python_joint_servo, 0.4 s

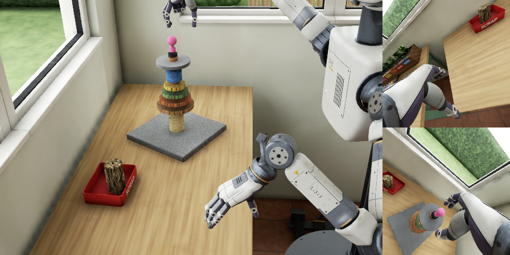R joints 136 56 -106 96 87 -87 50, 559 -329 452, 0 -2 -100, 97 -24 1, 69, tips 15 5 124, 24 89 126, 6 89 125, -10 41 62, -22 40 56. L joints 19 46 -3 126 42 -96 27, 492 321 161, 0 0 -100, -100 0 0, 96, tips 15 12 123, 21 -106 124, 4 -106 125, -13 -107 122, -28 -104 102. Torso joints 606. Base. Camera 658 1204 958, -7 -86 -51, -99 10 -3
right.servo_j([2.369, 0.980, -1.846, 1.672, 1.523, -1.526, 0.865])
right.gripper.move(0.069)
right.move_thumb(0.015, 0.005, 0.124)
right.move_index(0.024, 0.089, 0.126)
right.move_middle(0.006, 0.089, 0.125)
right.move_ring(-0.010, 0.041, 0.062)
right.move_little(-0.022, 0.040, 0.056)
left.servo_j([0.326, 0.794, -0.052, 2.193, 0.726, -1.675, 0.464])
left.gripper.move(0.096)
left.move_thumb(0.015, 0.012, 0.123)
left.move_index(0.021, -0.106, 0.124)
left.move_middle(0.004, -0.106, 0.125)
left.move_ring(-0.013, -0.107, 0.122)
left.move_little(-0.028, -0.104, 0.102)
torso.move(0.606)
base.move(0.000, 0.000, 0.000)

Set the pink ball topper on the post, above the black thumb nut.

right.servo_j([2.475, 1.018, -1.798, 1.930, 1.605, -1.653, 1.070])
right.gripper.move(0.070)
right.move_thumb(0.015, 0.004, 0.124)
right.move_ring(-0.010, 0.041, 0.065)
right.move_little(-0.022, 0.040, 0.058)
left.servo_j([0.326, 0.794, -0.053, 2.192, 0.725, -1.674, 0.464])
